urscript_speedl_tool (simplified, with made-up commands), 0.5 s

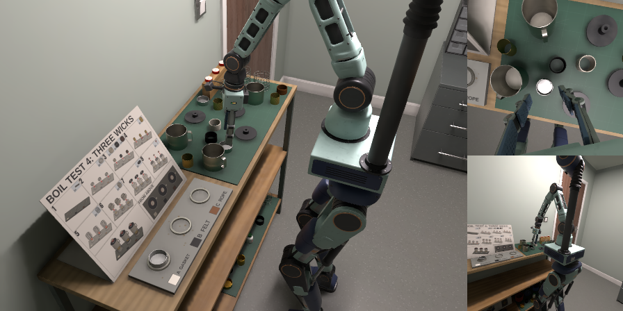R -15 918 1144, -10 99 -2, -7 1 100, 67. Base. Camera 1004, 0 67 74, 100 0 0

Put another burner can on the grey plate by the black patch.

speedl(in_tool([-0.003, 0.003, 0.021, 0.00, 0.00, 0.01]), a=5)
rq_move(130)
set_base([0.000, 0.000, 0.000])
